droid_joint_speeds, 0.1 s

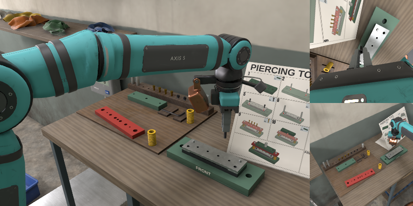R joints 33 6 94 1 79 -141, 615 -361 125, 1 1 -100, -95 -31 -1, 11. Base. Camera -111 -486 572, 81 39 -45, 40 -91 -6

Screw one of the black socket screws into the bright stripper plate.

[0.25, -0.11, 0.20, -0.02, -0.10, -0.87, 1.00, 0.000, 0.000, 0.00]
